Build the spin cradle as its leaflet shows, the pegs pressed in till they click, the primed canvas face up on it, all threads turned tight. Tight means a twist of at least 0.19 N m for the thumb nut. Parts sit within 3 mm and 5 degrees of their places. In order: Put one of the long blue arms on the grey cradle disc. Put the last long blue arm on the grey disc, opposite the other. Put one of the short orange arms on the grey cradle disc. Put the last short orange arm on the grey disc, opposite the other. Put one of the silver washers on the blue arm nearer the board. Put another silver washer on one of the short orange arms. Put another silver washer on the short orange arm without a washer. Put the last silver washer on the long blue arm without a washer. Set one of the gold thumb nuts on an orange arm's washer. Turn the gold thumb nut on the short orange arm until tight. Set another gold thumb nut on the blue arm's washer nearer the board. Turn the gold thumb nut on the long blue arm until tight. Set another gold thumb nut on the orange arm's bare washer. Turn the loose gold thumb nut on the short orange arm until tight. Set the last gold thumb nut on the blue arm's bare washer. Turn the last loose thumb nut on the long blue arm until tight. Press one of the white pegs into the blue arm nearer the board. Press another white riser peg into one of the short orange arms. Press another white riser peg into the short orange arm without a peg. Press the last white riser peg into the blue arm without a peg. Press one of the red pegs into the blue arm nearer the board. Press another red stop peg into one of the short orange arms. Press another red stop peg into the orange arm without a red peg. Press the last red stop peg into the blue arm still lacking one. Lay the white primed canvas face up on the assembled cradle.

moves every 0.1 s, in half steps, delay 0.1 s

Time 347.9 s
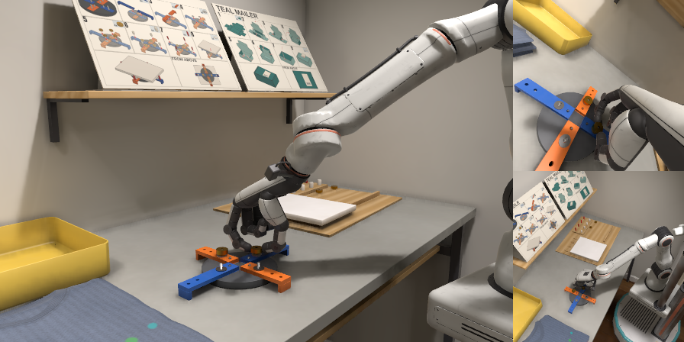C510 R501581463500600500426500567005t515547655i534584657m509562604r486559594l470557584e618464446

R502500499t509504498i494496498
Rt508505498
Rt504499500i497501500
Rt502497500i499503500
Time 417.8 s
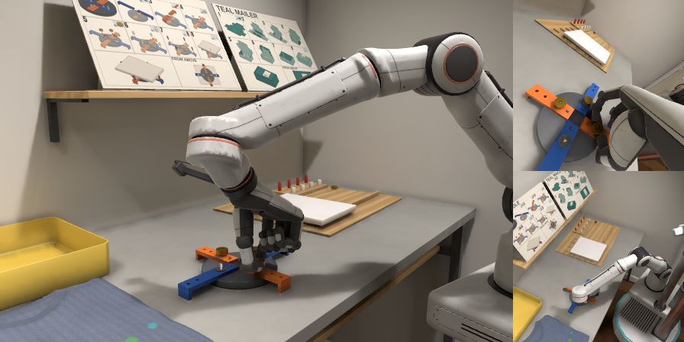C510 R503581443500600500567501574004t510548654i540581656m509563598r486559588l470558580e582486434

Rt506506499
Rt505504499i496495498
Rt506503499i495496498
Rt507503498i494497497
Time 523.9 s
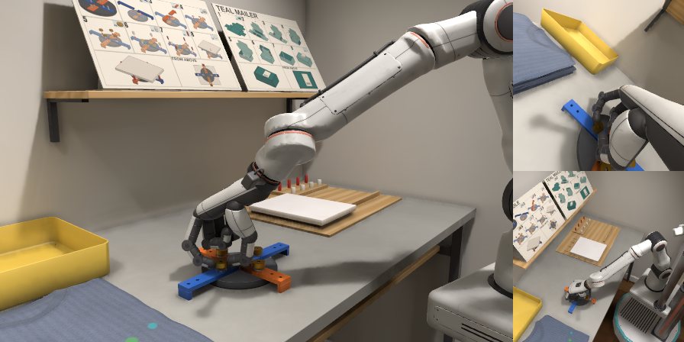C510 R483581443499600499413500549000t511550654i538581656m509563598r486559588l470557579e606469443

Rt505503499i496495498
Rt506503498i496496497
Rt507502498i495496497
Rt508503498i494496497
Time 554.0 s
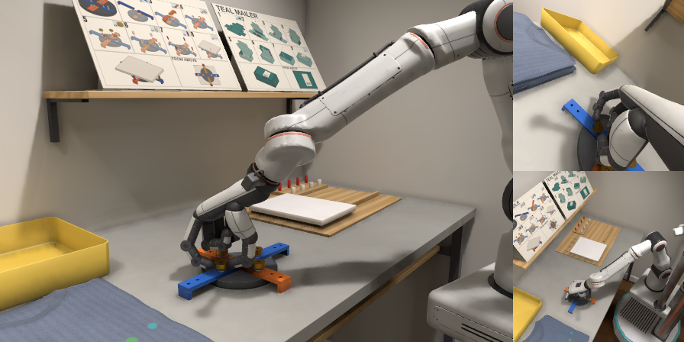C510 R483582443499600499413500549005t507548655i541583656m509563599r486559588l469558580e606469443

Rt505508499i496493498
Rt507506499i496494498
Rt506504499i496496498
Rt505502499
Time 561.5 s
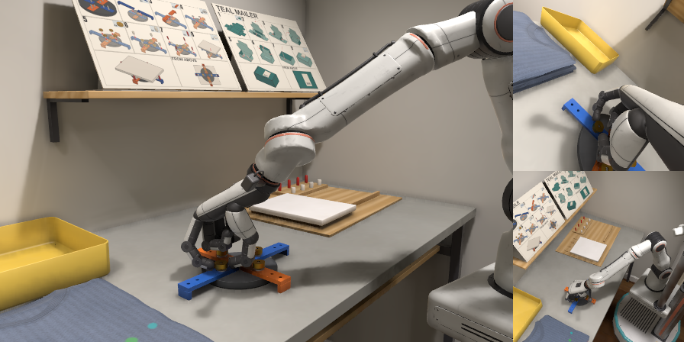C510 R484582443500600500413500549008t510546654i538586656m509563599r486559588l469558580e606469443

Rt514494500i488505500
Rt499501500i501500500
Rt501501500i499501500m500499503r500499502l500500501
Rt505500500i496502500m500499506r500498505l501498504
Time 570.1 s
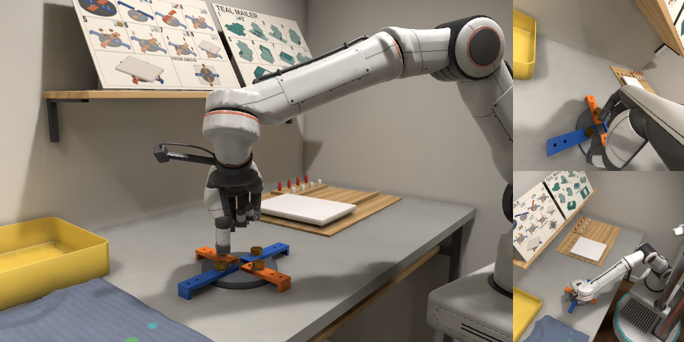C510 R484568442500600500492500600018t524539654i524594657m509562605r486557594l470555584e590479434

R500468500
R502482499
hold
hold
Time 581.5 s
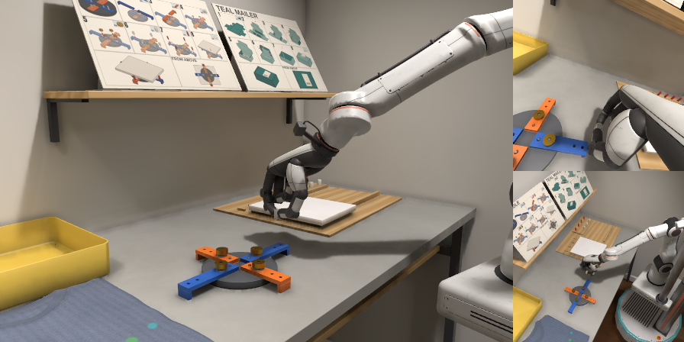C510 R511570479478597487443498582001t525550654i526581656m509563589r486561579l469559572e639462459

R497542466
R500532487
R502518499
hold
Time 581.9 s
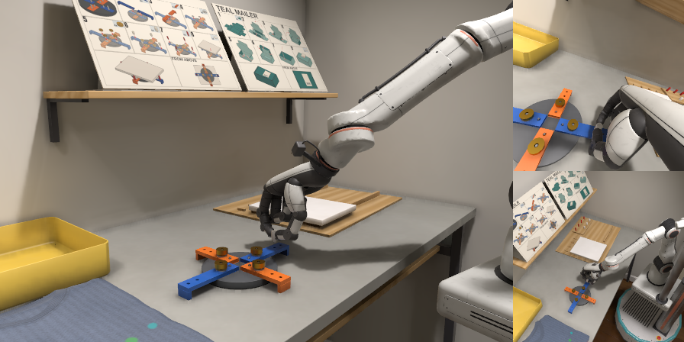C510 R511578472479597485442500582001t525550654i526581656m509563589r486561579l469559572e635463458

hold
hold
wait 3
R502498504
hold
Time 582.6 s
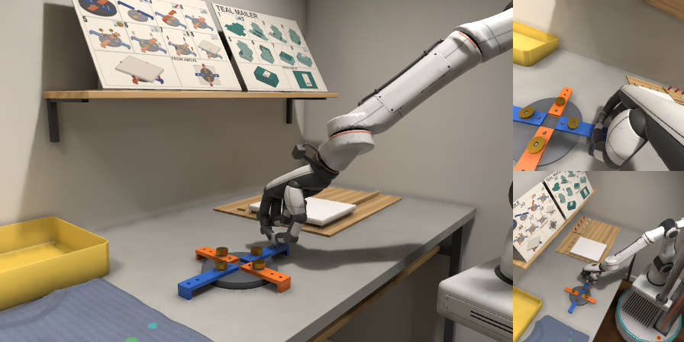C510 R511579473479597485442500582001t525550654i526581656m509563589r486561579l469559572e635463458

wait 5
R502500499
R502504499
R503506501
R503506501
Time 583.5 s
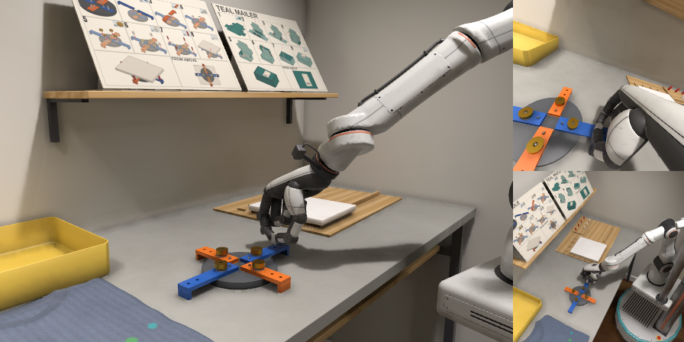C510 R511579473479597485442500582001t525550654i526581656m509563589r486561579l469559572e634463458

R503504501
R503504501
R503506501
R503498501
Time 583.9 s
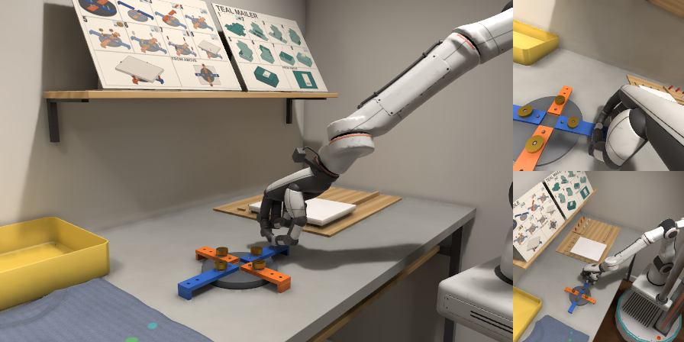C510 R511580473479597485442500582001t525550654i526581656m509563589r486561579l469559572e634463458

R502498499
hold
hold
hold
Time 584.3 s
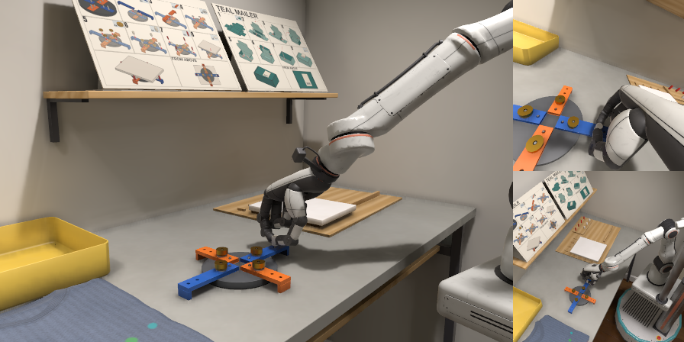C510 R511580473479597485442500582001t525550654i526581656m509563589r486561579l469559572e634463458

hold
R501498502
hold
R501496502
R499498503
hold
R501504502
R503508501
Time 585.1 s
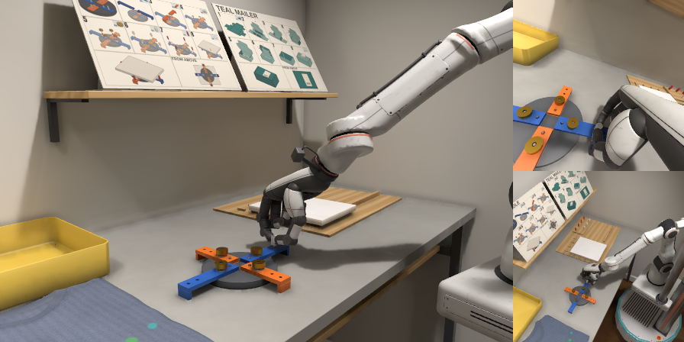C510 R510580473479597485442500582001t525550654i526581656m509563589r486561579l469559572e634463458

R503510501
R503512501
hold
hold
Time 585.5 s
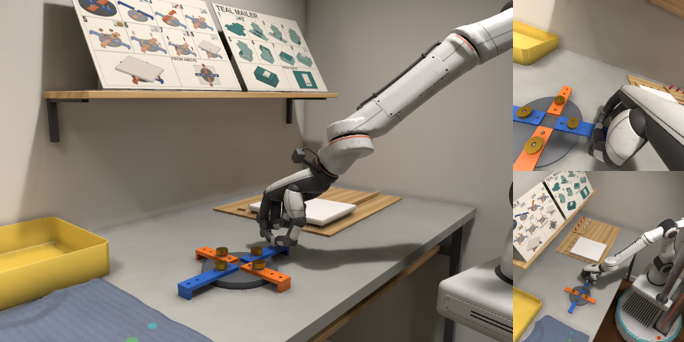C510 R510581473478596485442500582001t525550653i526581656m509563589r486561579l469559572e633463458

hold
R503514501
R503520501
R503524501
R503526501
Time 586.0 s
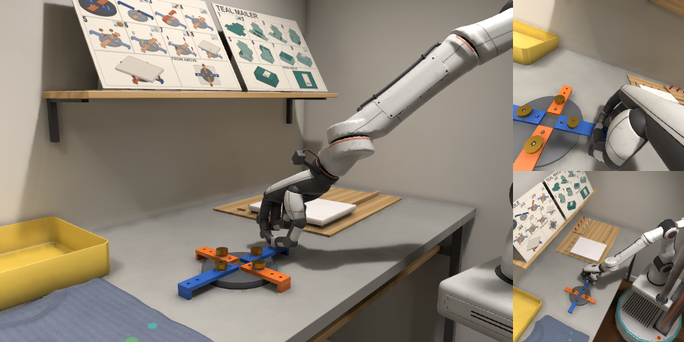C510 R510581473478596485442499582002t525549653i526581655m509563589r486561579l469559572e633463458

R503528501
R503526501
R503526501501500497500
hold
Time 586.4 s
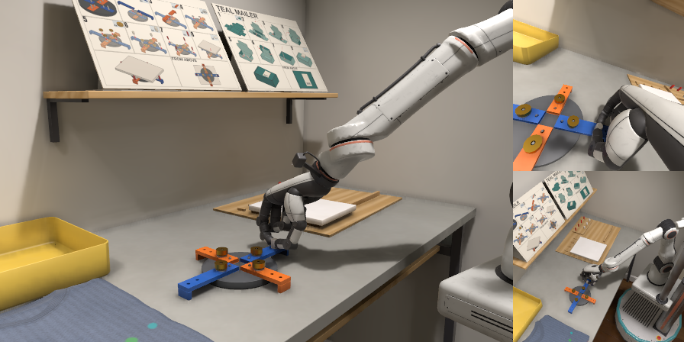C510 R510582473478596485442499582002t525549653i526580655m509563589r486561579l469559572e632463458

hold
R503518501
R503510501
R503502501
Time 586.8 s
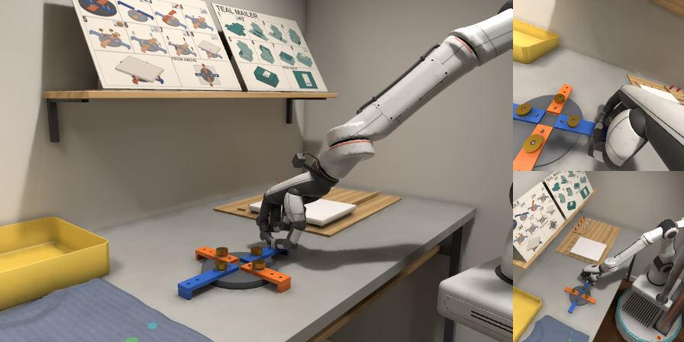C510 R510582473478597486442499582002t525549653i526580655m509563589r486561579l469559572e632463458

R503496501
R503496501
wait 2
Rt501513494i502488493
Rt500500499i500499500
Rt500499500i500501500
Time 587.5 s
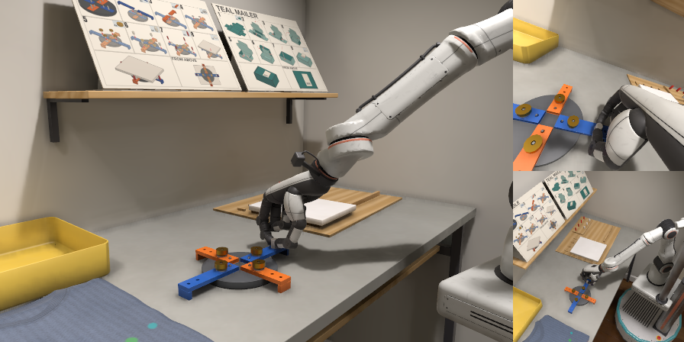C510 R510582473479597486442500582002t525549654i526581656m509563589r486561579l469559572e633463458

Rt500498500i500501500
Rt500498500i500502500
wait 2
Ri500502500m500499502r500499502l500499502
Rt500497500i499506500m500499508
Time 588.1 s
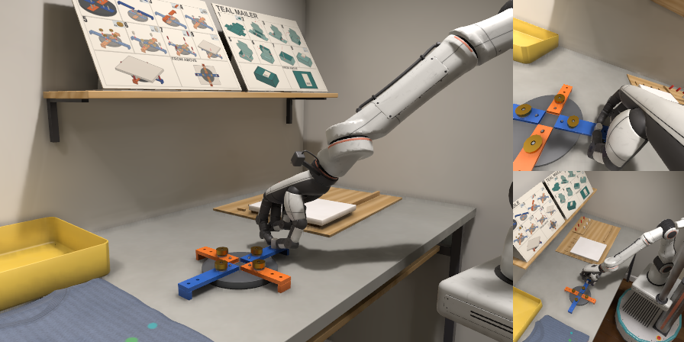C510 R510582473479597485442500582006t525546654i526584656m509563590r486561580l469559572e633463458

R500496500m500499508r500497508l501497507
R500492500t500498501m499500509r500498506l501498505
R503484501m499500508l501497505
R503478501m500500503r500500503l501498504
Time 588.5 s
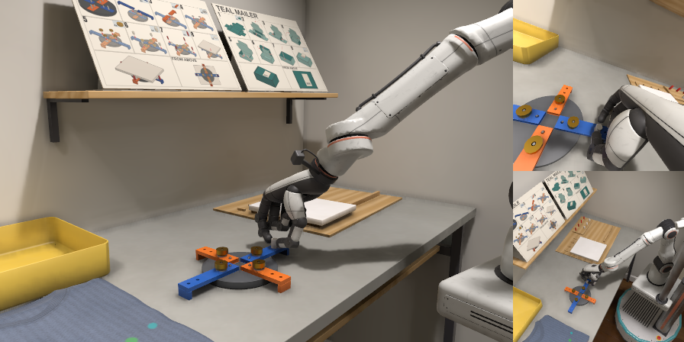C510 R510580473479597485442500582012t525543655i525590657m509562601r486558587l469555579e634463458

R503476501m500500503
R500482500m500500503r500500503l501500502
Rr500500503l501501502
Rr500500503
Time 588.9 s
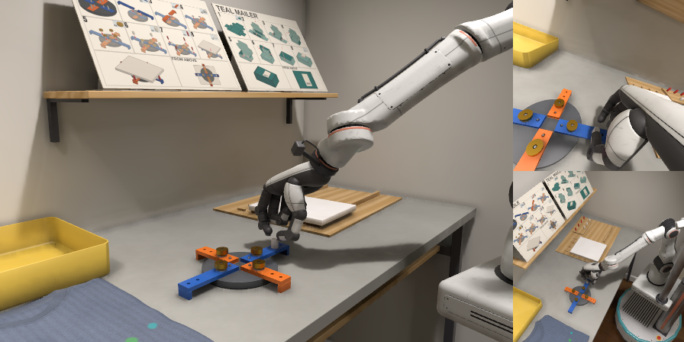C510 R510577473479597485442500582011t525543655i525590657m509561604r486558590l470554582e636463458

R503500501r500500503l500501502
Rr500499502
R503498501
R503496501t500499500i500501500
R503484501
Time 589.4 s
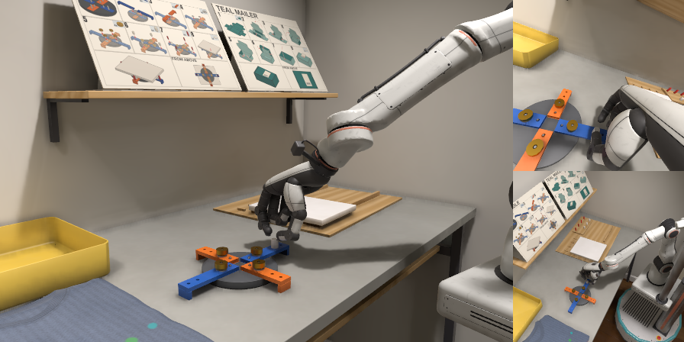C510 R510577473479597485442500582011t525543655i525590657m509561605r486557594l470555585e636463458

R503470507500502500500
R509458529498508501500
R515454555499516503500
R523460584497526504500
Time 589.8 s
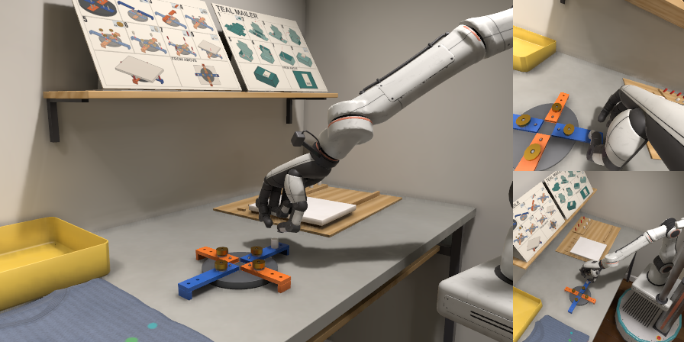C510 R512570478478596486446500584013t525542655i525591657m509562605r486557594l470555585e641462459

R529470606497534504500
R533476615498538505500
R534478617500538504500
R534480617500538504500
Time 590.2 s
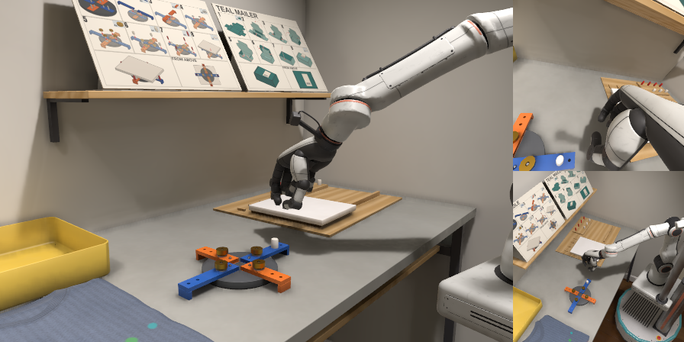C510 R517564498472595489465501594013t525542655i525591657m509562605r486557594l470555585e644462460

R531480616502538504500
R532484618503538505500
R533488620503540505500
R533492620503540505500
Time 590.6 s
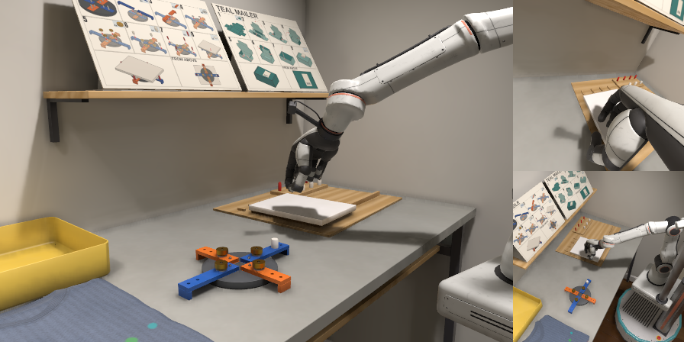C510 R524560527466594498496501600013t525542655i525591657m509562605r486557594l470555585e641462462

R532496618504538505500
R532502618504540505500
R532506618504540505500
R531512616504540505500
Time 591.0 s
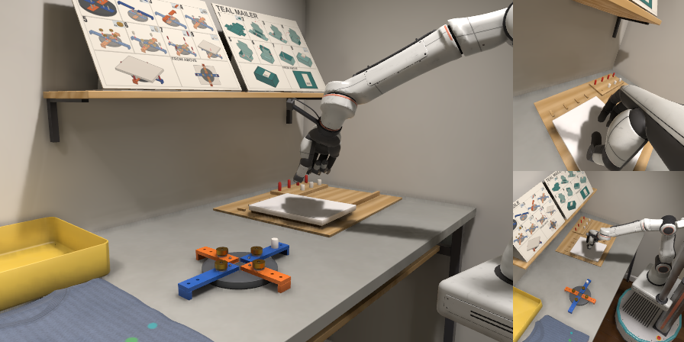C510 R531559554463593508525501597013t525542655i525591657m509562605r486557594l470555585e634464469

R531516616504538505500
R529520617506538504500
R528522615506538504500
R528526613506538504500
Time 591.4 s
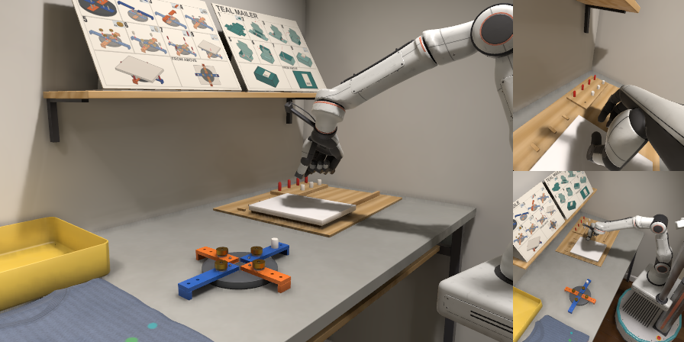C510 R538563580464591520551501586013t525542655i525591657m509562605r486557594l470555585e624469480

R530528614506538504500
R528528615506538504500
R527528611506538504500
R517538592506530504500
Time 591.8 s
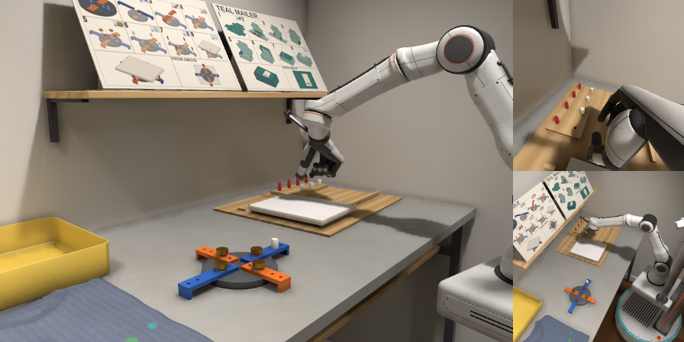C510 R545569606469590532573501568013t525542655i525591657m509562605r486557594l470555585e613479495

R508548567507520501500
R500544542
R496534520503504501500
R496516506
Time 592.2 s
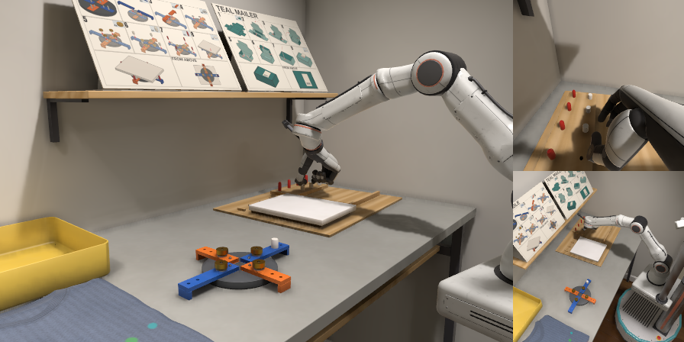C510 R547577619473589537581501559013t525542655i525591657m509562605r486557594l470555585e608487502

hold
hold
hold
hold
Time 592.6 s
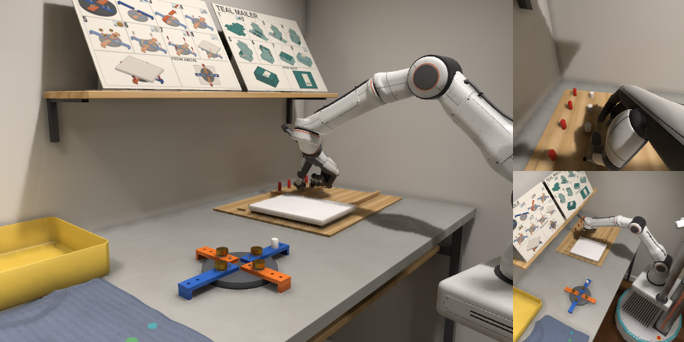C510 R546580620472588538581501558013t525542655i525591657m509562605r486557594l470555585e607488503

hold
hold
R504498498
hold
R502498499
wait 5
R495498507
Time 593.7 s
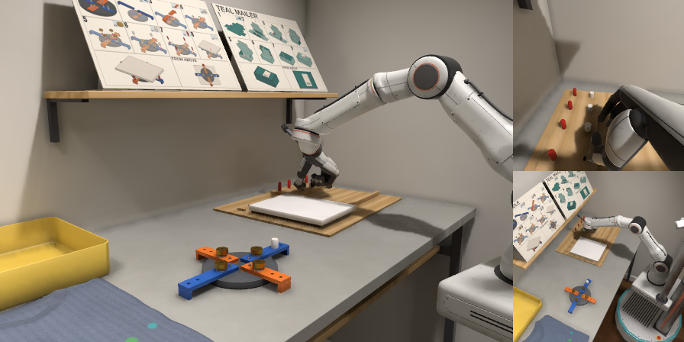C510 R546580619472588538581501558013t525542655i525591657m509562605r486557594l470555585e607488503

R488498517
R484502523502500499500
R486506522
R489510514
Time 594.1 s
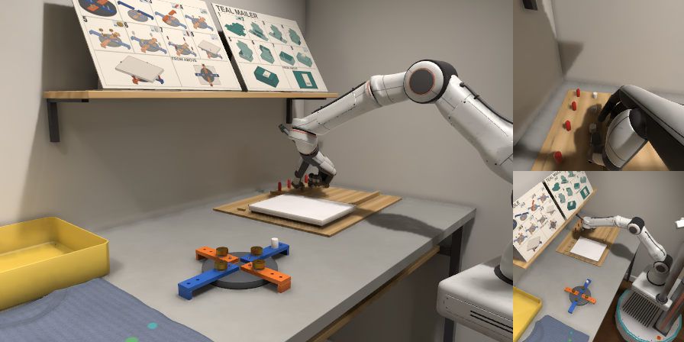C510 R543580623473588538581500558013t525542655i525591657m509562605r486557594l470555585e604493506

R496512506
R501508502
hold
R502498499
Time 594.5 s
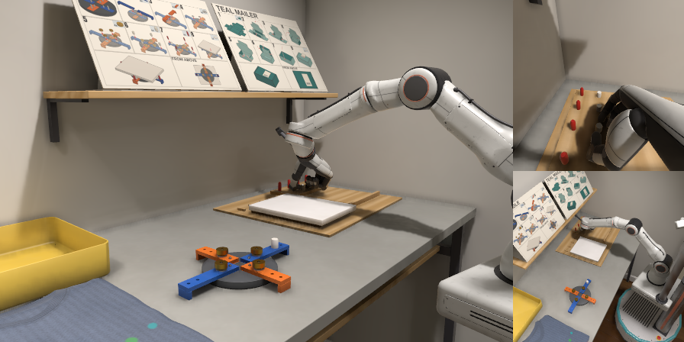C510 R542583625473588538581500558013t525542655i525591657m509562605r486557594l470555585e603494507

Rt500503500i500497500
Rt500506500i501495500
Ri501495500
Ri501494500
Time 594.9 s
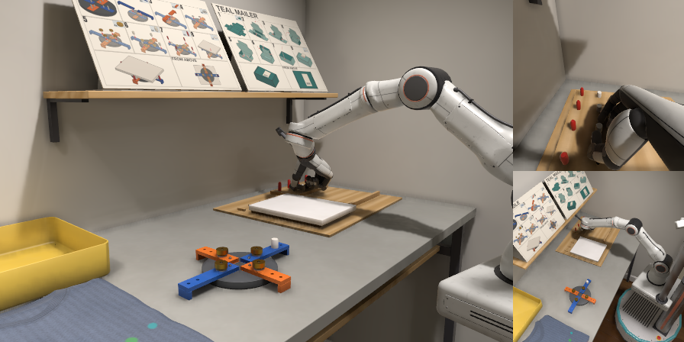C510 R542583625473588539581500558007t525547655i525588657m509562605r486557594l470555585e603494507

Rt500502500i500495500
Ri500495500
Rt500498499i500499499
Rt501508495i502491494m500500498r500501498l500500498
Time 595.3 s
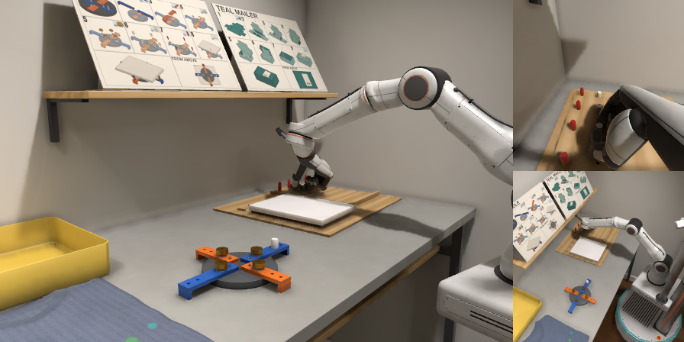C510 R542583625473588539581500558003t525548655i526583657m509562605r486557594l470555585e603494507

Rt502518490i503482489m500499495r500500496l501500496
Rt503525487i504478486r500500496l501501496
Rt503523488i505478487m500500495r500500496l501501496
Rt503525488i505477487m500500495r500500496l501501496
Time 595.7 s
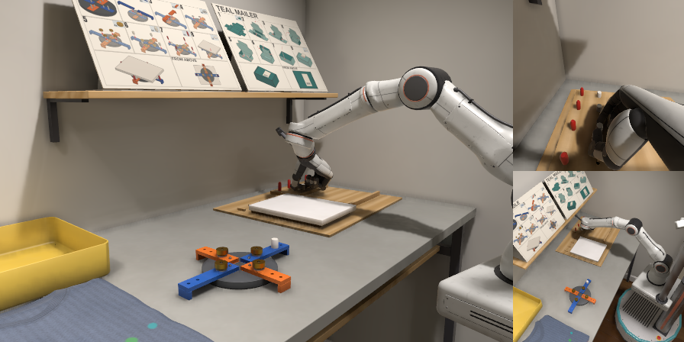C510 R542583625473588539581500558000t525550653i526581656m509561600r486557589l470556580e603494507

Rm500500496r500500496
Ri505477486m500500496r499501496l500501497
Rm500500496r499501496l500501497
R502494499m500500496r500501496l500501497
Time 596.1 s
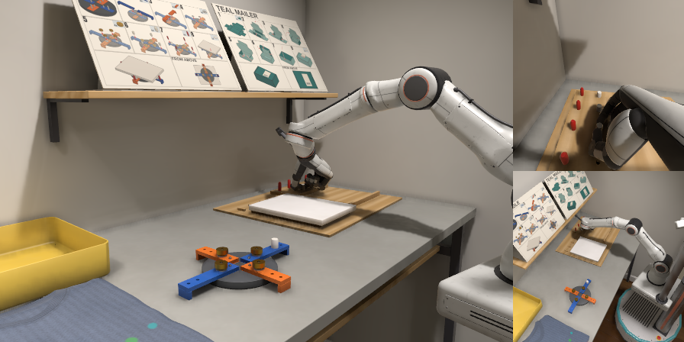C510 R542583625473588539581500558000t525550654i526581656m509561594r486558584l470558576e603494507

R502482499m500501496r500501497l500501497
R500466496
R498446481m500502498r499502498l500501499
R494436461
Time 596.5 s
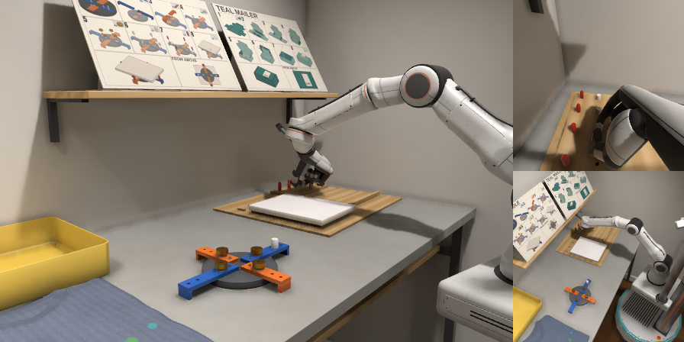C510 R542578624473588539581500558000t525550654i526581656m509562590r486558581l469559573e604493507

R489442426
R483460395r500502499
R481472381
R480478379
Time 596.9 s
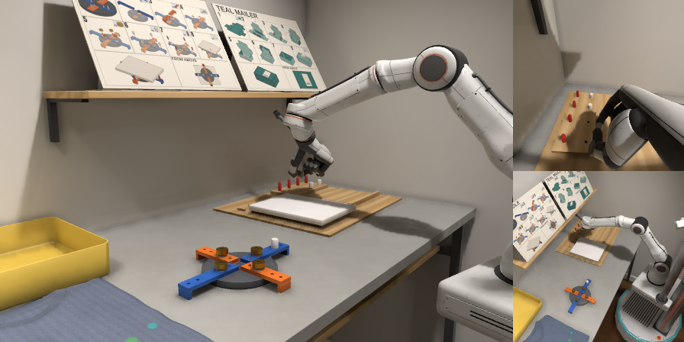C510 R538567606472588539581500558001t525550654i526581656m509563589r486561580l469559572e607484497

R479480377
R480480379
R481482376
R481482376
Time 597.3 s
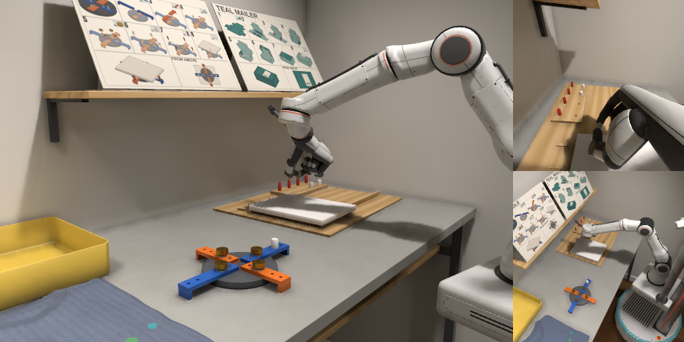C510 R533562576472588540581500558001t525550654i526581656m509563589r486561580l469559572e611474480

R480484379
R479486377
R481490376
R481492376
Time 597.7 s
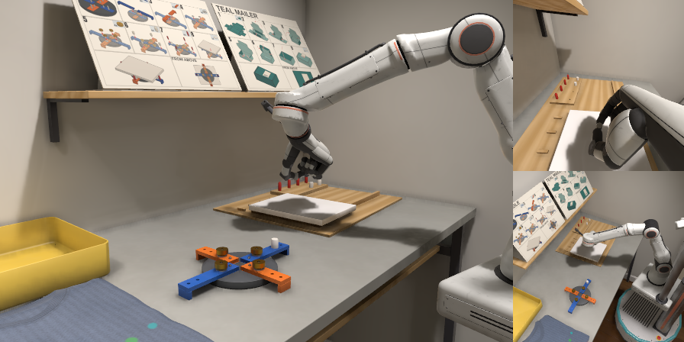C510 R528559549472588539582500558001t525550654i526581656m509563589r486561580l469559572e614471471

R481496376
R479500377497500499500
R479502377
R481504376
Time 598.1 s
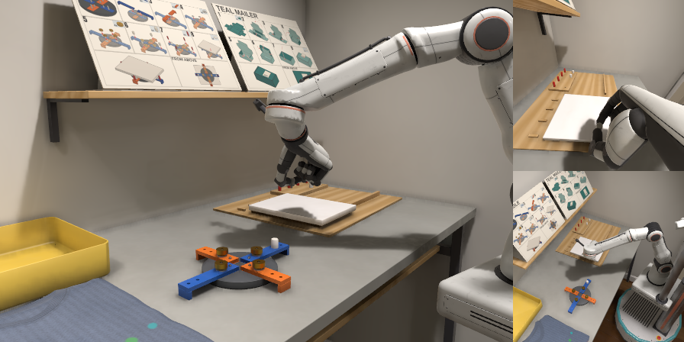C510 R523558525473588539582499558001t525550654i526581656m509563589r486561580l469559572e613470465

R481506376
R478510375
R479514377
R479516377
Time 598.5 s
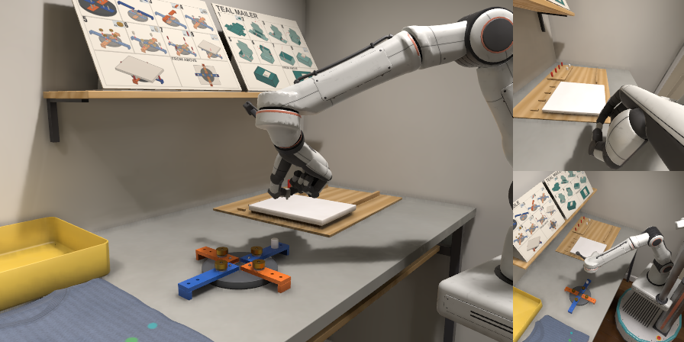C510 R518560498473588539582499558001t525550654i526581656m509563589r486561580l469559572e609472457

R480518379
R480520379
R480520379
R480520379
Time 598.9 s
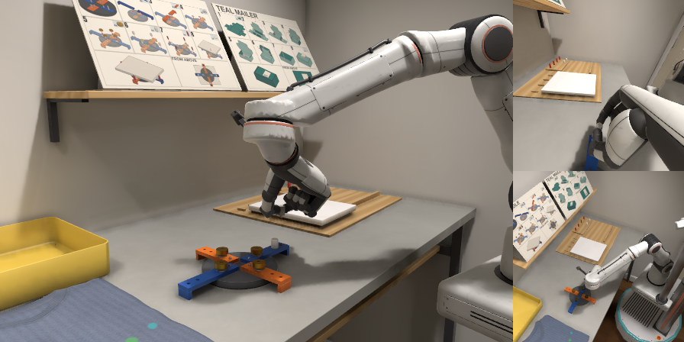C510 R513564468473588539582499558001t525550654i526581656m509563589r486561580l469559572e601479445

R479520377
R480522383498500501500
R482532402
R488542428
